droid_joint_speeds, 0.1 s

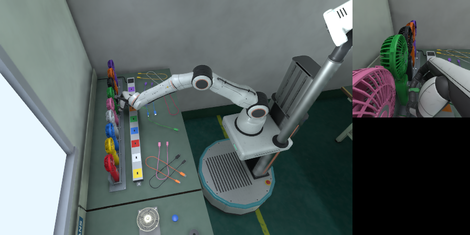R joints 20 56 69 121 -41 -21, 833 -399 61, 59 -14 -79, -22 -98 1, 0, tips 21 54 152, 26 80 156, 9 64 89, -14 61 79, -32 59 72. Torso joints 479. Base. Camera 675 661 1137, -15 -62 -77, -97 24 -1

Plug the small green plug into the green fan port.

[-0.05, 0.01, -0.03, 0.13, -0.26, 0.20, 1.00, 0.000, 0.000, 0.000, 0.000, 0.000, 0.000, 0.000, 0.000, 0.000, 0.000, 0.000, 0.000, 0.000, 0.000, 0.000, 0.000, 0.000, 0.000, 0.00]
